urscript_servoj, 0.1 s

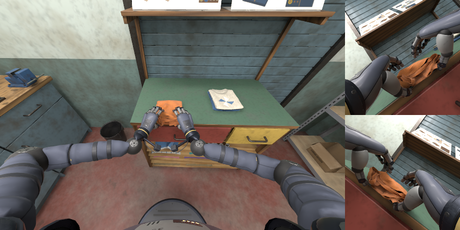R joints 38 35 -76 109 -47 -50 95, 566 -24 839, 75 28 -60, 57 21 80, 72, tips 15 3 124, 21 89 125, 4 91 125, -13 89 122, -27 89 109. L joints 53 45 -92 111 -49 -50 111, 569 70 838, 73 -31 -61, -56 24 -80, 72, tips 15 -3 124, 21 -90 125, 4 -91 125, -13 -91 122, -28 -92 108. Torso joints 622. Base. Head 0 47. Camera 130 0 1333, 68 0 -73, 0 -100 0
servoj([0.6718, 0.6149, -1.3249, 1.9092, -0.8220, -0.8687, 1.6511]) # right
rq_move(64) # right
set_thumb([0.015, 0.003, 0.124]) # right
set_index([0.021, 0.089, 0.125]) # right
set_middle([0.004, 0.091, 0.125]) # right
set_ring([-0.013, 0.089, 0.122]) # right
set_little([-0.027, 0.089, 0.109]) # right
servoj([0.9174, 0.7836, -1.6091, 1.9322, -0.8631, -0.8770, 1.9373]) # left
rq_move(63) # left
set_thumb([0.015, -0.003, 0.124]) # left
set_index([0.021, -0.090, 0.125]) # left
set_middle([0.004, -0.091, 0.125]) # left
set_ring([-0.013, -0.091, 0.122]) # left
set_little([-0.028, -0.092, 0.108]) # left
set_torso([0.622])
set_base([0.000, 0.000, 0.0000])
set_head([-0.0023, 0.8195])

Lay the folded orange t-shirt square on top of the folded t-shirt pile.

servoj([0.6830, 0.6191, -1.3200, 1.9174, -0.7935, -0.8669, 1.6367]) # right
rq_move(80) # right
set_thumb([0.015, 0.008, 0.124]) # right
set_index([0.021, 0.086, 0.125]) # right
set_middle([0.004, 0.089, 0.125]) # right
set_ring([-0.013, 0.085, 0.122]) # right
set_little([-0.027, 0.086, 0.109]) # right
servoj([0.9314, 0.7878, -1.6031, 1.9428, -0.8281, -0.8696, 1.9188]) # left
rq_move(69) # left
set_thumb([0.015, -0.006, 0.124]) # left
set_middle([0.004, -0.090, 0.125]) # left
set_ring([-0.013, -0.090, 0.122]) # left
set_little([-0.027, -0.090, 0.109]) # left
set_base([0.000, 0.000, -0.0006])
